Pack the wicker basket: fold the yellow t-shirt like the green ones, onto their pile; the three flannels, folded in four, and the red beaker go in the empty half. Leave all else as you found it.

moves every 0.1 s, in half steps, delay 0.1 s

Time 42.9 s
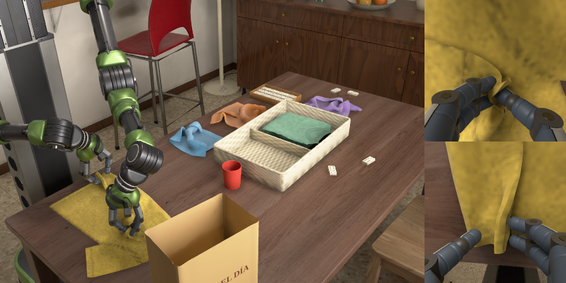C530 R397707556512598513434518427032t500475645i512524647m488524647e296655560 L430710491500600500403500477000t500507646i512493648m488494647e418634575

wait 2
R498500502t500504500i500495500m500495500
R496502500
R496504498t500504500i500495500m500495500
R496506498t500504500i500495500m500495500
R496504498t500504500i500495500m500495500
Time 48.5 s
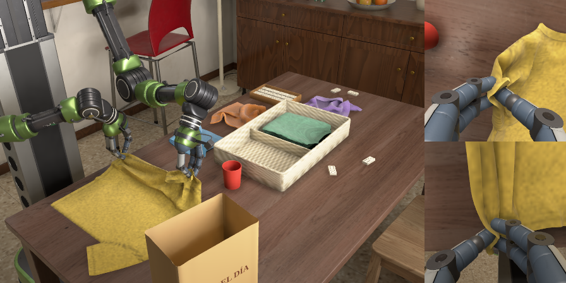C530 R413699575503600504433505426000t500492646i512503648m488502647e314659552 L474687527500600500442500419000t500507646i512494647m488494647e426648602

R514516519 L537538533500478500500
R510518517496500502500 L531542527500476500500
R509518513 L524546522500476500500
R505518510496500502500 L518544516500476498500
R503516506 L511540511500480498500
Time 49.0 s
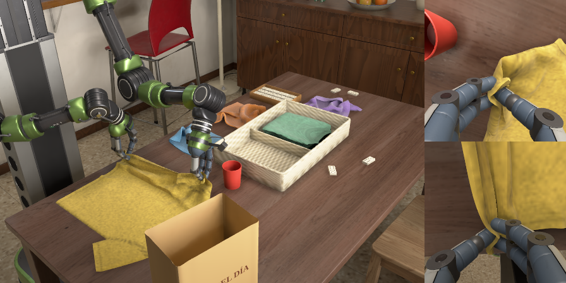C530 R416703579501600501433502426000t500492646i512503648m488502647e318659553 L482695533500600500455500410000t500507646i512494647m488494647e427649606

R500514504 L505534508500484498500
L502524504
R500504502
L500504500500498500500
hold
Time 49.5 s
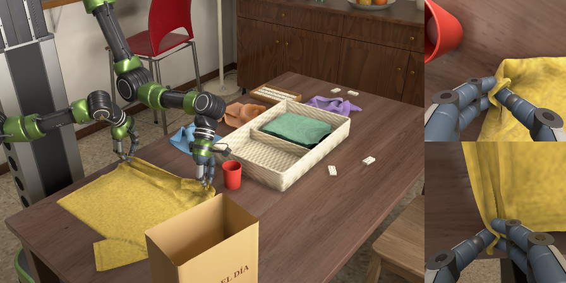C530 R416705579501600500433501426000t500492646i512503648m488502647e319659553 L484702534500600500465500406000t500507646i512494647m488494647e425650608

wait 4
R496498500 L496496500
hold
hold
hold
R498500500
hold
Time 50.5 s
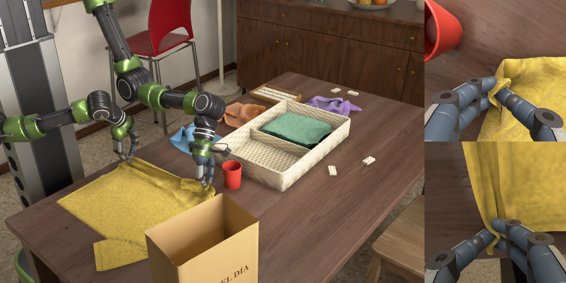C530 R416705579501600500433501426000t500492646i512503648m488502647e319659553 L484702534500600500465500406000t500507646i512494647m488494647e425650608

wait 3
R498498500 L498496500500502500500
R496496498502500498500 L498492498500506500500
R496492498506500495500 L496488496502512498500
R493490495509500491500 L491484493502518498500
R491490491513500489500 L487484487504522498500
R487492489513500489500 L480482484504526498500
